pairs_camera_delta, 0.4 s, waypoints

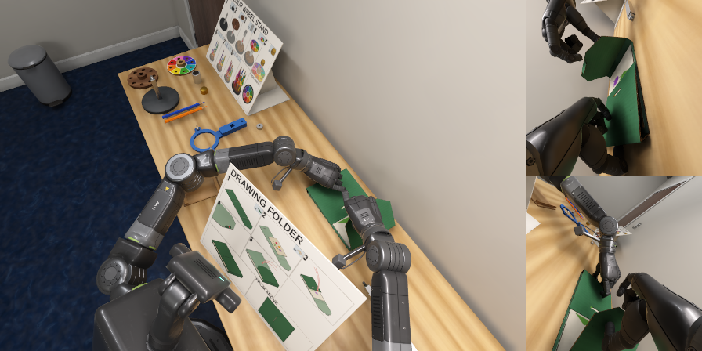R 249 102 877, 16 9 98, -34 -93 15, 31, tips 15 13 109, 16 76 107, 6 44 68, -10 41 61, -21 40 55. L 225 28 1028, 48 23 85, -75 -40 53, 30, tips 16 -16 107, 16 -78 107, 6 -44 75, -10 -40 66, -21 -39 60. Base. Camera 885, -2 -55 -84

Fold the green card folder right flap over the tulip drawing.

R: position x=+2 y=-3 z=+7 rotation rx=+2.5 ry=-0.7 rz=+1.8 grip=+4 thumb thumb_x=-1 thumb_y=-3 thumb_z=+6 index index_x=-1 index_y=+3 index_z=+1 middle middle_x=+0 middle_y=+0 middle_z=+5 ring ring_x=+0 ring_y=+0 ring_z=+3 little little_x=+0 little_y=+0 little_z=+3 | L: position x=+0 y=+4 z=+6 rotation rx=+0.3 ry=-0.9 rz=+0.4 grip=-1 thumb thumb_x=-1 thumb_y=+0 thumb_z=-1 index index_x=+1 index_y=+1 index_z=+2 middle middle_x=+0 middle_y=+0 middle_z=-1 ring ring_x=+0 ring_y=+0 ring_z=+0 little little_x=+0 little_y=+0 little_z=+0 | base forward=+0 left=+0 turn_left=-0.1
